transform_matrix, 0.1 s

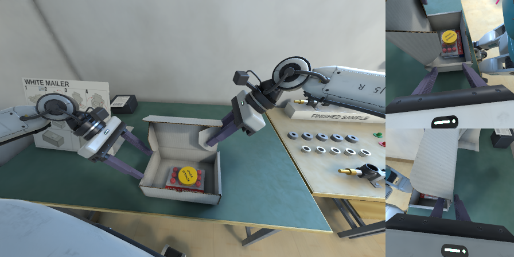R 447 71 151, -13 56 -82, 97 22 0, 28. L 321 267 85, 14 -56 -81, -96 -26 2, 80. Base. Head 20 42. Camera 148 28 462, 70 25 -67, 34 -94 0
right matrix: -0.185 0.975 -0.126 0.447 0.799 0.223 0.558 0.071 0.572 0.003 -0.820 0.151; gripper: 0.028
left matrix: 0.222 -0.965 0.141 0.321 -0.782 -0.263 -0.565 0.267 0.582 0.015 -0.813 0.085; gripper: 0.080
base: 0.000 0.000 0.000
head: 0.349 0.734

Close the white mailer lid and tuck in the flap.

right matrix: -0.181 0.975 -0.125 0.448 0.800 0.220 0.558 0.068 0.572 0.001 -0.820 0.150
left matrix: 0.214 -0.965 0.152 0.321 -0.795 -0.262 -0.547 0.267 0.567 -0.004 -0.823 0.077
